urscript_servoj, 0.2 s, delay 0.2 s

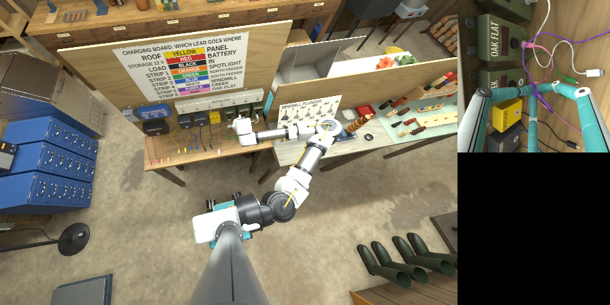R joints 101 57 -116 135 45 -72 -65, 580 -200 150, 56 -4 -83, -73 44 -52, 6, tips 0 -6 197, 10 6 198, -10 4 198. Torso joints 423. Base. Camera 39 -23 1043, 37 -9 -93, -24 -97 0
servoj([1.7547, 0.9893, -2.0244, 2.3483, 0.7914, -1.2642, -1.1277])
rq_move(246)
set_thumb([0.000, -0.006, 0.197])
set_index([0.010, 0.006, 0.198])
set_middle([-0.010, 0.004, 0.198])
set_torso([0.423])
set_base([0.000, 0.000, 0.0000])

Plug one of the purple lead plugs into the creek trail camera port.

servoj([1.5853, 0.8902, -2.1619, 2.1967, 0.3167, -1.1638, -1.2840])
rq_move(236)
set_index([-0.016, 0.001, 0.187])
set_middle([0.017, 0.000, 0.187])
set_base([0.000, 0.000, -0.0001])
